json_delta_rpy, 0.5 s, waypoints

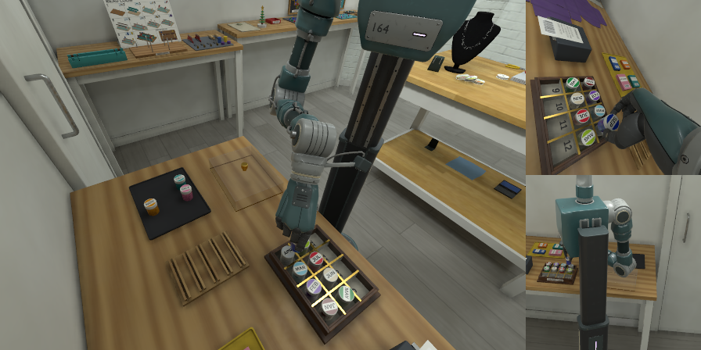R 434 13 113, -1 1 -100, 95 32 -1, 16, tips 15 25 124, 16 68 125, 6 45 63, -10 42 56, -22 41 51. Base. Camera 735 96 586, -61 -38 -69, -56 83 4

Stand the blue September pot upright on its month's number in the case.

{"arm": {"position": {"x": -19.6, "y": 156.2, "z": -9.7}, "rotation": {"roll": 0.1, "pitch": -0.1, "yaw": 0.1}, "grip": 0.01, "thumb": {"thumb_x": 0.5, "thumb_y": 10.6, "thumb_z": -2.8}, "index": {"index_x": 0.6, "index_y": -10.5, "index_z": -2.0}, "middle": {"middle_x": 0.0, "middle_y": 0.0, "middle_z": -0.1}, "ring": {"ring_x": -0.2, "ring_y": 0.2, "ring_z": -0.2}, "little": {"little_x": 0.4, "little_y": 0.0, "little_z": -0.1}}}
